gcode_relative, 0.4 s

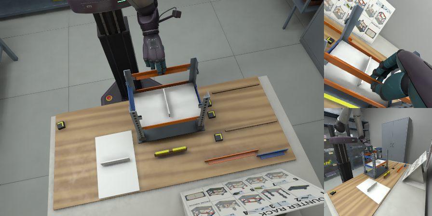R 372 184 258, 13 2 -99, 99 -5 13, 0, tips 15 39 124, 24 52 125, 6 53 125, -10 43 56, -22 42 51. Base. Camera 932 117 992, -47 5 -88, 19 98 -5

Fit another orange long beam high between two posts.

G91 G1 X0.0 Y0.0 Z-6.0
